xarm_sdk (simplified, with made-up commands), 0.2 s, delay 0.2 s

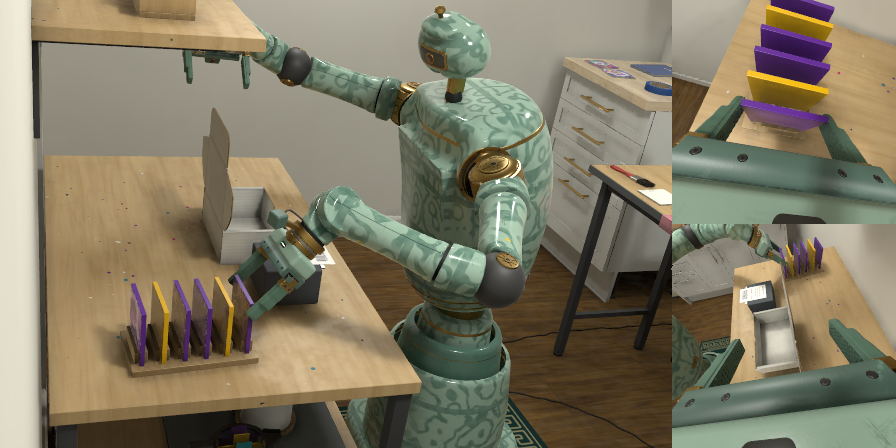R 615 -123 313, 1 82 -58, 100 2 6, 110. L 630 399 97, 69 8 -71, 12 -99 -1, 97. Base. Camera 907 1595 828, -30 -85 -43, -95 27 13
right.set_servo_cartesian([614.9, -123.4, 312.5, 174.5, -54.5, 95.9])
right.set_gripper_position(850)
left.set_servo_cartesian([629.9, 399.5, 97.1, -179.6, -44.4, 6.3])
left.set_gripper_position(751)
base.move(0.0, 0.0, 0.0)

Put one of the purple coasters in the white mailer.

left.set_servo_cartesian([630.1, 399.1, 107.7, -179.2, -44.3, 5.8])
left.set_gripper_position(665)
base.move(0.1, 0.0, 0.0)
